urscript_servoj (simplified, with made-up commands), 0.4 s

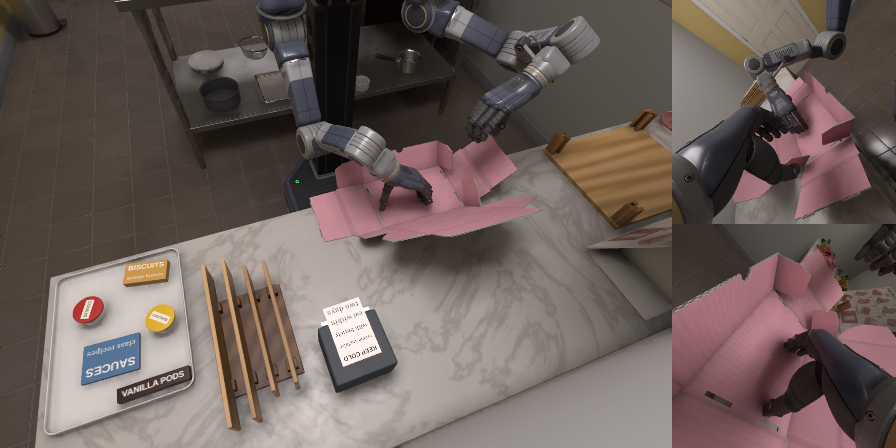R joints -4 52 -4 72 41 -103 -70, 563 -40 835, 19 2 -98, 0 100 2, 96, tips 15 -9 123, 21 102 125, 4 102 125, -12 102 122, -28 102 104. L joints 39 84 -52 70 106 -94 -60, 539 154 997, 17 -14 -98, 5 99 -14, 52, tips 15 -14 124, 21 -80 126, 4 -81 126, -13 -81 122, -27 -83 109. Torso joints 440. Base. Camera 1029 -406 1567, -52 20 -83, 33 94 3
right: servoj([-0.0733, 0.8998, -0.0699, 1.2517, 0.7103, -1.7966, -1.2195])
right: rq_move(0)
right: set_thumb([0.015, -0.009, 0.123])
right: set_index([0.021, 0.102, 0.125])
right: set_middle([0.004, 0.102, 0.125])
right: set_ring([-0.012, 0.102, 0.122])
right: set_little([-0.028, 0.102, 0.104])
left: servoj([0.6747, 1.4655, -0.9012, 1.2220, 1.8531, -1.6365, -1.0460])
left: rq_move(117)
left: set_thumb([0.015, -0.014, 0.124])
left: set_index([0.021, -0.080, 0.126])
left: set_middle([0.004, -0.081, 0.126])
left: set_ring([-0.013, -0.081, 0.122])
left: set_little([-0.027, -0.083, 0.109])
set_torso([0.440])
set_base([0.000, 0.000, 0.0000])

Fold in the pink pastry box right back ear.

right: servoj([-0.0724, 0.9409, -0.0659, 1.2586, 0.7122, -1.8643, -1.1646])
right: rq_move(1)
right: set_thumb([0.018, -0.008, 0.122])
right: set_middle([0.005, 0.105, 0.125])
right: set_ring([-0.012, 0.106, 0.122])
right: set_little([-0.028, 0.105, 0.103])
left: servoj([0.6771, 1.4664, -0.8987, 1.2273, 1.8543, -1.6365, -1.0426])
left: rq_move(25)
left: set_thumb([0.015, 0.005, 0.125])
left: set_index([0.021, -0.099, 0.126])
left: set_middle([0.004, -0.099, 0.125])
left: set_ring([-0.013, -0.100, 0.122])
left: set_little([-0.028, -0.100, 0.105])
set_base([0.000, 0.000, 0.0002])
